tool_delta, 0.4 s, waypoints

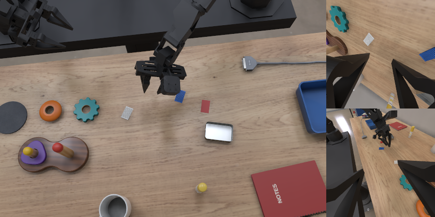R -297 654 454, 82 54 -20, -16 -13 -98, 66. L -56 793 342, -34 88 -34, 92 39 8, 44. Camera 894, -2 94 34, 100 3 0

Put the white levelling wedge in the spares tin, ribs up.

R500500500500500500500 L496441562486487556500
